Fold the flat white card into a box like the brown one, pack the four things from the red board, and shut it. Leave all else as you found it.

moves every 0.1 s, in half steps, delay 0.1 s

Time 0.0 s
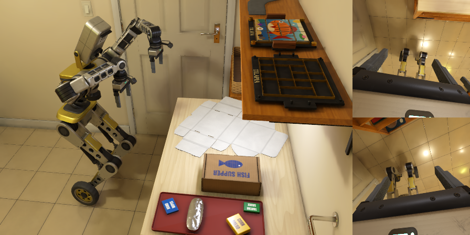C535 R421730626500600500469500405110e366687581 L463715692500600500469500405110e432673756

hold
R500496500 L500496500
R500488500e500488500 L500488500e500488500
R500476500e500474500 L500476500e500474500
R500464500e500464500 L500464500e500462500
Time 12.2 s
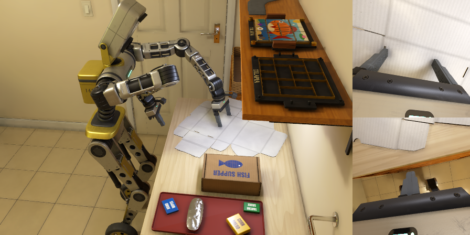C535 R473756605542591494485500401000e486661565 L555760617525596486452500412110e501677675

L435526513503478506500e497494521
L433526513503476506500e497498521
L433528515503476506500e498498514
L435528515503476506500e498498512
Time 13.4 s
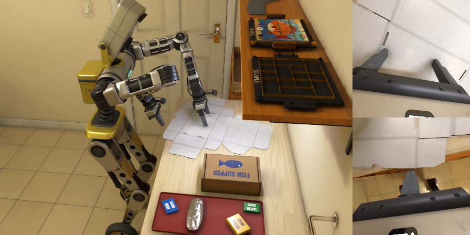C535 R473756605542591494485500401000e486661565 L532760621529596495485500401110e499671684

R497508490501510510500 L492512503501500504500
R493518481504518518500 L500498502500504502500
R491522475505522522500 L514492498500514502500
R491520475505522522500 L528488496500522502500
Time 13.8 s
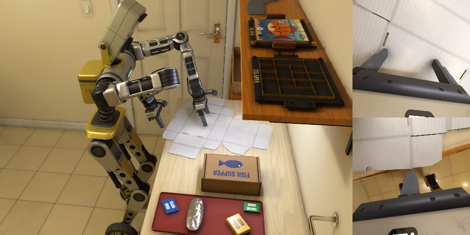C535 R472758603534594493477501403000e486663561 L532760621528596495482500402110e499671684

R493518479505520520500 L530494496501526504500
R497518480504516516500 L526506496501524504500
R506516485503510510500 L516516498500516502500
R513512488 L504518497
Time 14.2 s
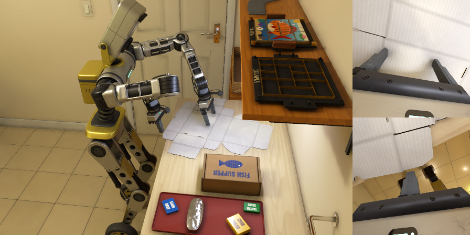C535 R471762598520598492464500407000e487666551 L538759621524597491465500406110e499672684

R510506484500494500500 L492514501500496500500
R505502477500488500500 L485514506500488500500
R504500473500484500500 L479514509502484502500
R504500471500484500500 L477514511503484504500
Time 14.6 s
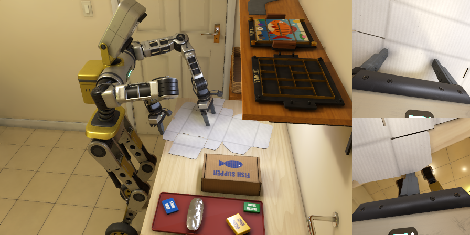C535 R473763594519598494469500405000e486666547 L537760621526596491468500405110e499673684

R506500471500484500500e489482477 L477514511503484504500
R506500471498486500500e491482475 L477514511500484502500
R506500473500486498500e490496469 L477514511500484502500
R503500475500486500500e489504465 L477514509501484504500
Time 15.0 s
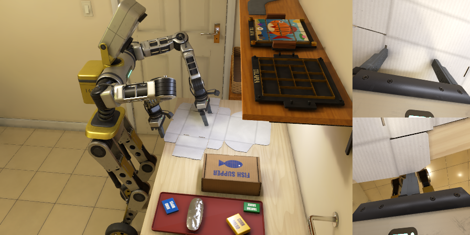C535 R473763588520598496480500402000e484663541 L534760622527596494479500402110e499672685

R494502487500490500500e495512476 L485516506501488504500
R486502502500496498500e503520494 L491518505
R489502524499500492500e514526528
R496504541496500488500 L494520503
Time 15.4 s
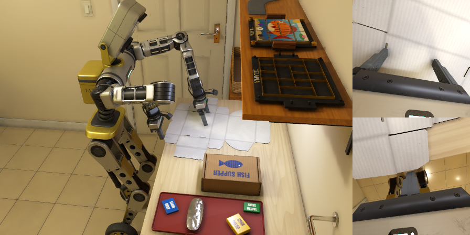C535 R472764587522598497486500401000e483665536 L532760623527596496484500401110e499671685

R504504558496500484500
R511506567497500480500 L495522505
R514506571497500478500 L497524505
R513506565497500478500
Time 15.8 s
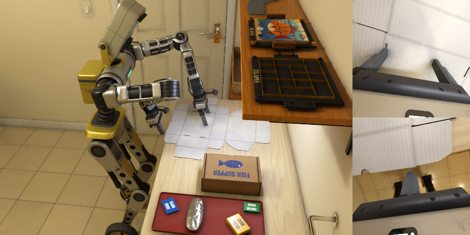C535 R472764598532594495486499401000e487671551 L532760623527596496484500401110e499671685

R508504541
R504502514501500496500
R502500500
hold
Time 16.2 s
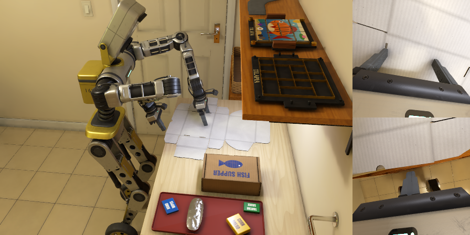C535 R474765607542591494485500401000e488675563 L532760623527596496484500401110e499671685

hold
hold
R504502499
hold
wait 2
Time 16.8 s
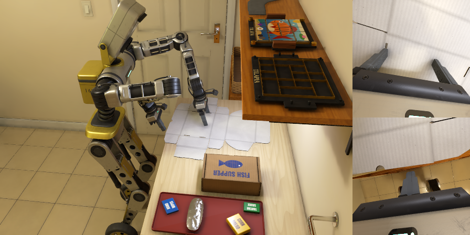C535 R474765607542591494486500401000e488675563 L532760623527596496484500401110e499671685

R512494511500508500500
R521490519500514500500
R520494513500512500500
R518500502
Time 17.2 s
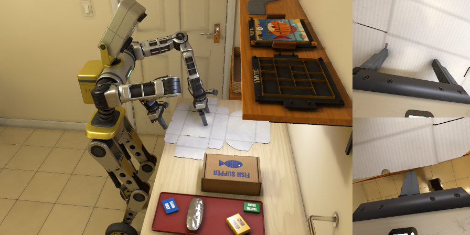C535 R477764609542590491479500402000e488675564 L532760623527596496484500401110e499671685

R516500498
R514498498
R512490498
R512480498
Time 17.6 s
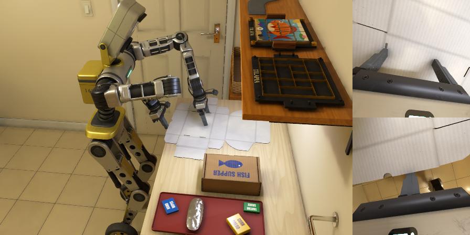C535 R478763609541591491478500402000e488674563 L532760623527596496485500401110e499671685

R514474500
R518470500
R524464499
R530460496502500498500
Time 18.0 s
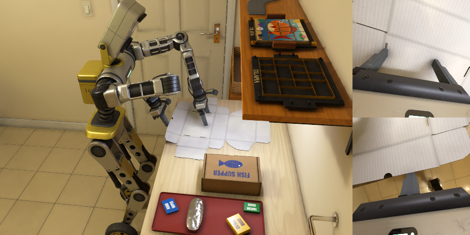C535 R480758608541591491478500402000e488670560 L533760623527596496485500401110e499672685

R538456495506498497500
R548458493510496497500
R557462490517492494500
R565470487525488492500
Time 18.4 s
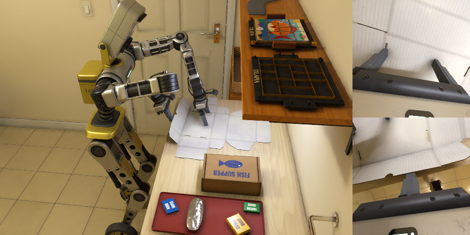C535 R487749607542591497481506402000e486664552 L533760623527596496486500401110e499672685

R569484485529486492500
R571496484531484492500
R569508485532486498500
R562520483529488502500e470526425
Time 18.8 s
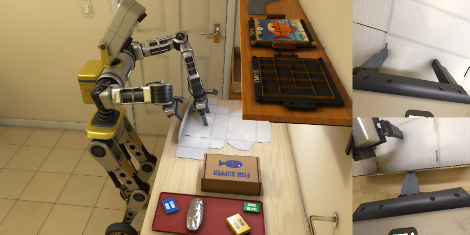C535 R498746605545588518490525404000e481664532 L533760623527596496486500401110e499671685

R553528487521492509500
R541530490512496513500
R525520492505500509500
R508508497498502502500
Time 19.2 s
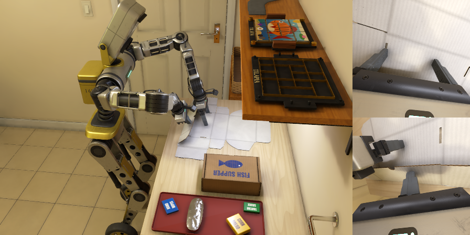C535 R508751602537586535494540409000e477667521 L533760623527596496486500401110e499672685

R476488505484506490500
R443470512469510482500
R420482519460516491500
R417508511460518505500e538476616
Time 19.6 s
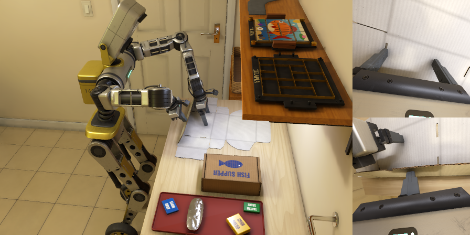C535 R500747604544587521491527404000e479665527 L533760623527596496486500401110e499672685

R428532476477512525500e513496537
R442542433498504543500
R453548406514500555500
R459544407522498556500
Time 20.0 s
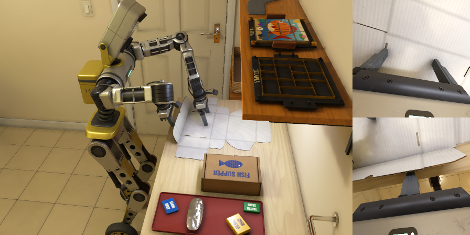C535 R486753596525597507481512403000e482664533 L533760623527596496486500401110e499672684

R476526443517498536500
R493508481
hold
R502502500
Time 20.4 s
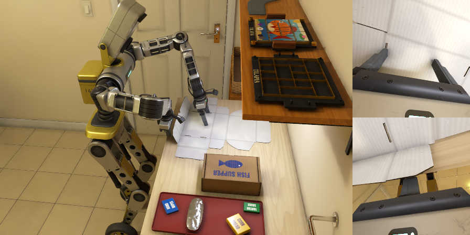C535 R481758585504598517479518404000e471668514 L533760623527596496486500401110e499672685

R505502495
R519500473
R538500452500498500500e466516456
R556502450e468520460
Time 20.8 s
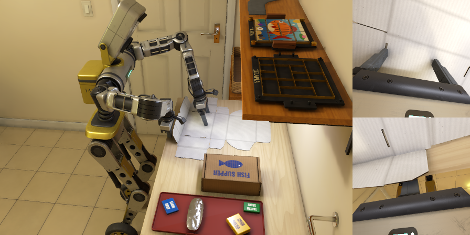C535 R483758582504598517479517404000e470668512 L533760623527596496486500401110e499671684

R568502462504498499500
R577500487508498499500
R578502507514500498500
R571502533518500496500
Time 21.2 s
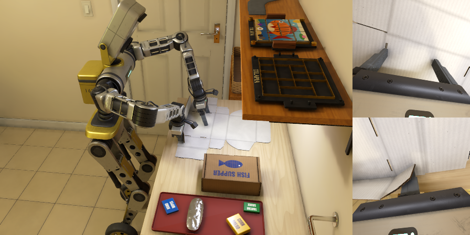C535 R498758576504598521481522404000e466672507 L533760623527596496486500401110e499672685

R560500552518500496500
R540500567516500496500
R520502574516502496500e531508538
R499502569e527502535 Le501504496
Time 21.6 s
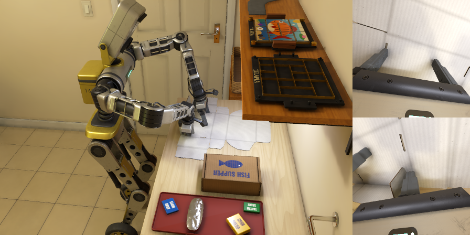C535 R508758585506595532481533407000e471676511 L533760623527596496486500401110e499671685

R484502561504500499500e522500529
R472502548e518496526
R471502536
R482500519
